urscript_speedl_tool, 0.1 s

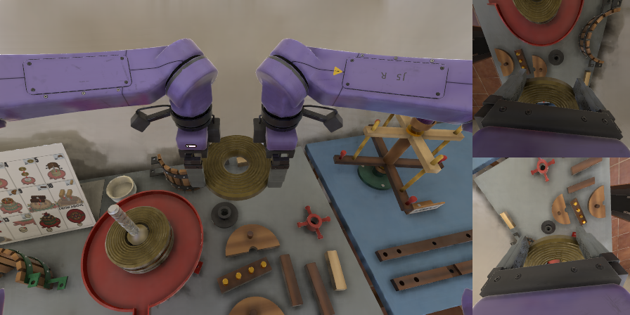R 78 392 294, 1 100 0, 0 0 -100, 94. L -77 392 296, -2 100 0, 0 0 100, 94. Base. Head 0 52. Camera 761, 0 79 62, 100 0 0

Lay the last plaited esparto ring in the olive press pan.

speedl(in_tool([0.000, 0.000, 0.000, 0.00, 0.00, 0.00]), a=5) # right
rq_move(0) # right
speedl(in_tool([0.000, 0.000, 0.000, 0.00, 0.00, 0.00]), a=5) # left
rq_move(0) # left
set_base([-0.008, 0.000, 0.02])
set_head([0.00, 0.00])
